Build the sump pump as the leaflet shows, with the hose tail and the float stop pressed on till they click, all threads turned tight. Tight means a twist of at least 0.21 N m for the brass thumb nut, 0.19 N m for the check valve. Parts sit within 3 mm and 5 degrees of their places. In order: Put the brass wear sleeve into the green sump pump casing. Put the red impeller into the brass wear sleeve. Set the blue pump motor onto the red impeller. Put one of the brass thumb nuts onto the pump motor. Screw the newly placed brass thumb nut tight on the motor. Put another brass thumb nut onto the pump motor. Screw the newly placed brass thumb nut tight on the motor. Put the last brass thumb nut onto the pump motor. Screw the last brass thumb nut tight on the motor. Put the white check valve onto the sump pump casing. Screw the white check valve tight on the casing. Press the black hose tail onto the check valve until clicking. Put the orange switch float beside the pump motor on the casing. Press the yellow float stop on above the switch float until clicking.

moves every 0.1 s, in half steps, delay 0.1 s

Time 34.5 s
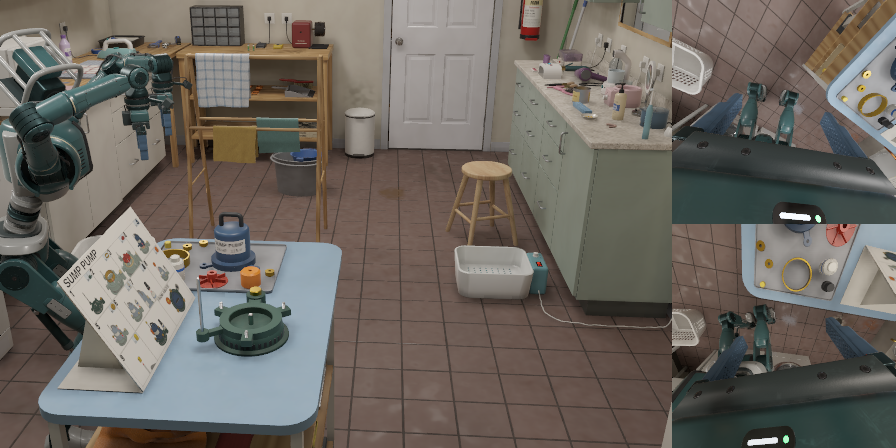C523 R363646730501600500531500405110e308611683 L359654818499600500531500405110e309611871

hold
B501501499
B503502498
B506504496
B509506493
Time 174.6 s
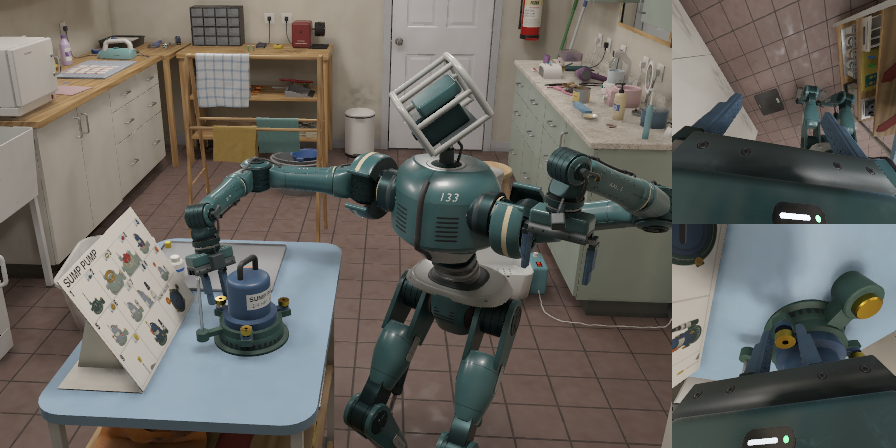C523 R427712633521596480569500572032e444658714 L606653553500600501420500560110e665632584

R501500496500382500500
R499500497500382500500
R500500500500436500485
R500500500500530500500
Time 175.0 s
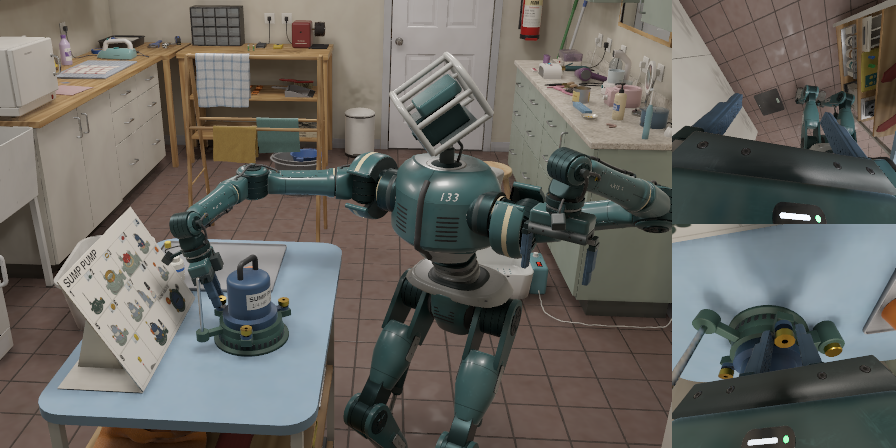C523 R427712632529596504487500599032e444657698 L606654553500600501420500560110e665632584

R499500504500596500500
R499500504500616500500
R501500506502618501500
R502500504502618501500e511492573
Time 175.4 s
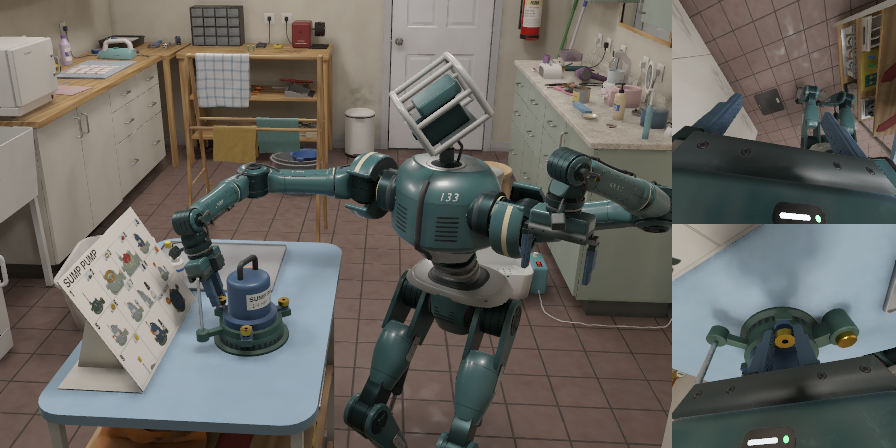C523 R427712632528595489537500593026e444658707 L606654553500600501420500560110e665632584

R502500504500618500500
R502500504500612500500
R503500502500574500510
R499500502500490500506
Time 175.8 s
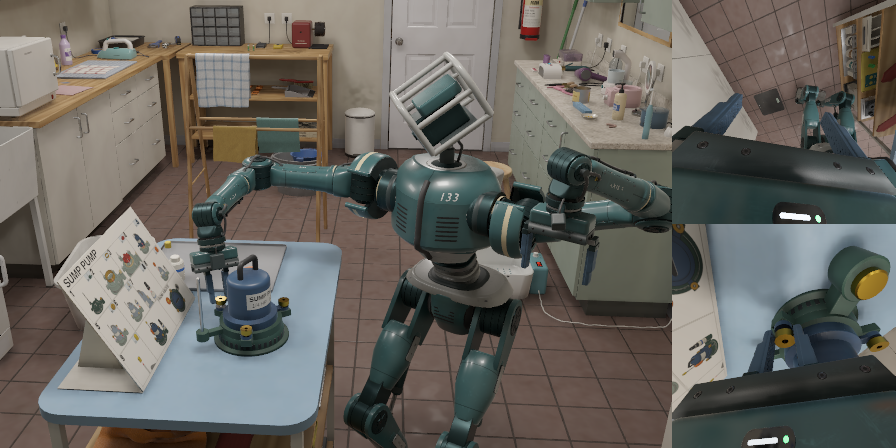C523 R428712633509596472595500531026e446657720 L606654553500600501420500560110e665632584

R497500501500420500500
R498500496500392500500
R498500496500384500500e489496434
R499500497500382500500
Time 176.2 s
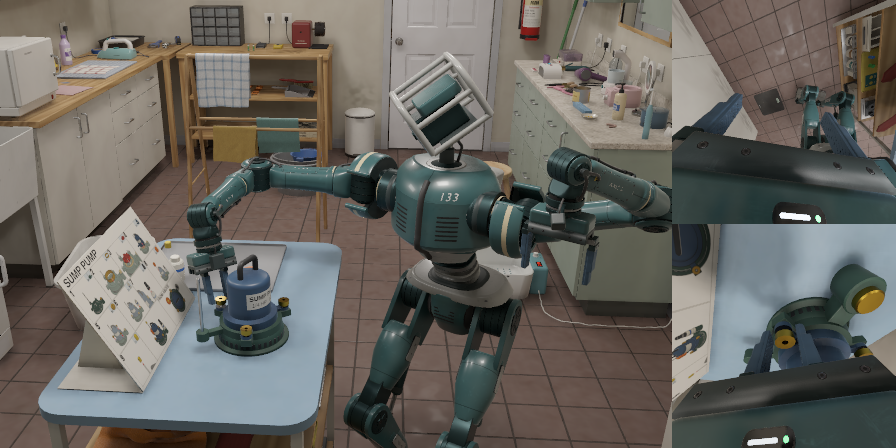C523 R427712633519596478576500566032e445658715 L606654553500600501420500560110e665632584

R498500496500382500500
R501500496500382500500
R499500497500406500485
R500500500500492500500
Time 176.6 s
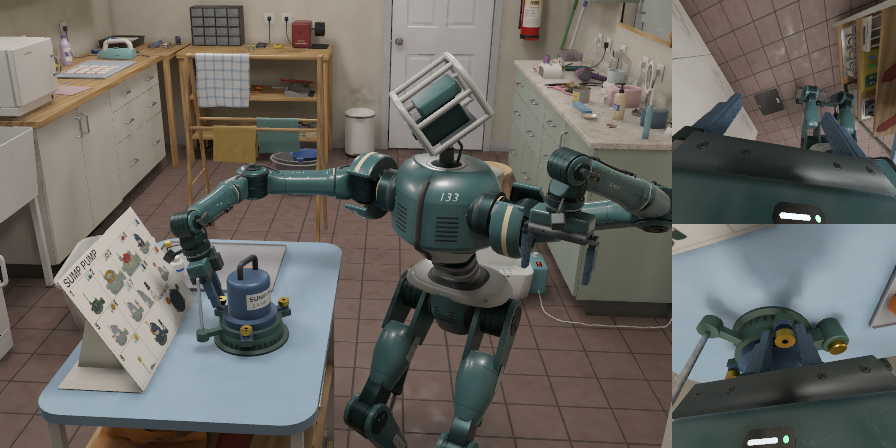C523 R427712632529596501496500600032e444658699 L606654553500600501420500560110e665632584

R501500503500576500500e500494546
R499502504500612500500
R501502506500618500500
R502502504502620501500
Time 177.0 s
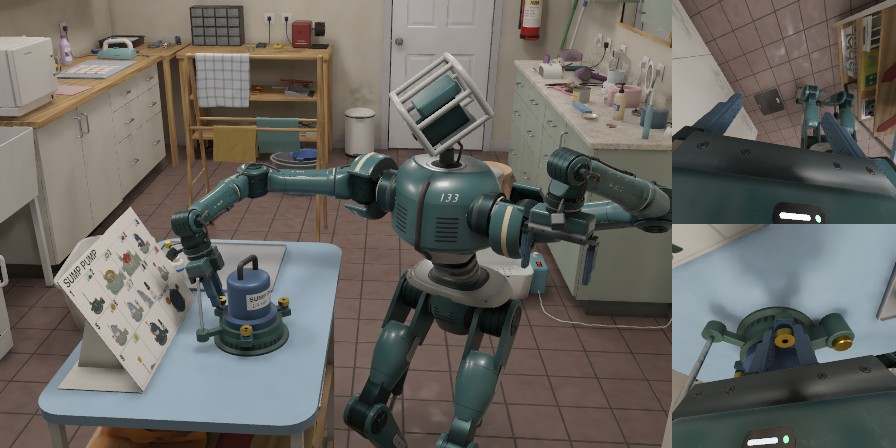C523 R427712632528596491528500596026e444657705 L606654553500600501420500560110e665632584

R502502504502616501500
R502502504500612500500
R503502502501600498510
R502502501501526498506e503492509
